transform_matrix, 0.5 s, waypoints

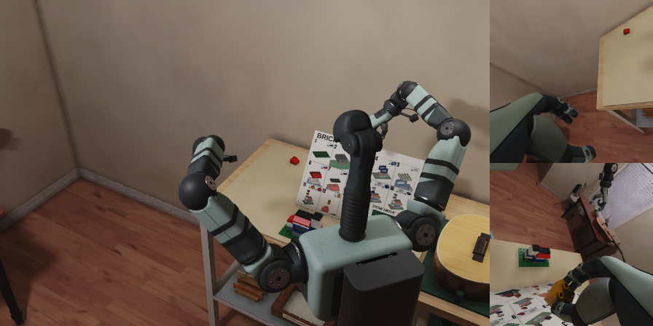R 494 -322 351, 1 -1 -100, 19 98 -1, 26, tips 13 19 104, 20 58 105, 5 58 105, -9 36 47. L 512 272 332, 0 0 -100, -100 8 0, 45, tips 13 -11 104, 20 -68 105, 5 -68 105, -8 -34 55. Base. Camera -801 549 1335, 78 -24 -58, -31 -95 -2
right matrix: -0.982 0.187 0.007 0.494 0.187 0.982 -0.009 -0.322 -0.009 -0.008 -1.000 0.351; gripper: 0.026; thumb: 0.013 0.019 0.104; index: 0.020 0.058 0.105; middle: 0.005 0.058 0.105; ring: -0.009 0.036 0.047
left matrix: -0.081 -0.997 0.002 0.512 -0.997 0.081 0.005 0.272 -0.005 -0.001 -1.000 0.332; gripper: 0.045; thumb: 0.013 -0.011 0.104; index: 0.020 -0.068 0.105; middle: 0.005 -0.068 0.105; ring: -0.008 -0.034 0.055
base: 0.000 0.000 0.000

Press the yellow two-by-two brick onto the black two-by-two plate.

right matrix: -0.981 -0.193 -0.002 0.478 -0.193 0.981 0.006 -0.225 0.000 0.006 -1.000 0.303; gripper: 0.011; thumb: 0.017 0.049 0.092; index: 0.018 0.042 0.100; middle: 0.005 0.042 0.099; ring: -0.009 0.037 0.047
left matrix: -0.081 -0.997 0.002 0.512 -0.997 0.081 0.004 0.272 -0.004 -0.001 -1.000 0.332; thumb: 0.013 -0.010 0.104
